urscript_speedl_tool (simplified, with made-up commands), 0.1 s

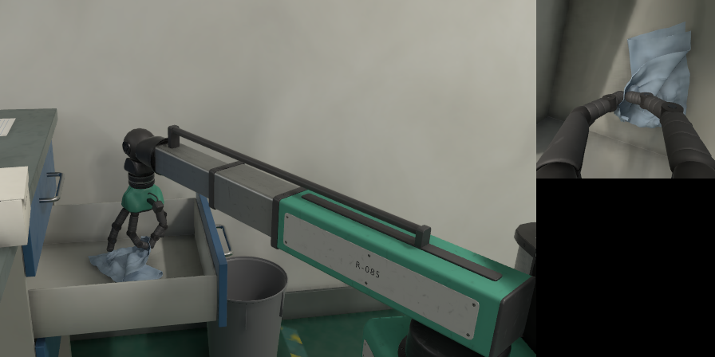R -270 711 1320, 0 100 1, -79 1 -62, 0, tips 18 -7 146, 18 7 143, -18 79 144, -18 -55 147. Camera 1180, 1 38 93, 100 -4 0

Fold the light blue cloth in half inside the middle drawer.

speedl(in_tool([-0.005, -0.002, 0.001, 0.00, 0.00, 0.00]), a=5)
rq_move(255)
set_thumb([0.000, 0.000, 0.000])
set_index([0.000, 0.000, 0.000])
set_middle([0.000, 0.000, 0.000])
set_ring([0.000, 0.000, 0.000])
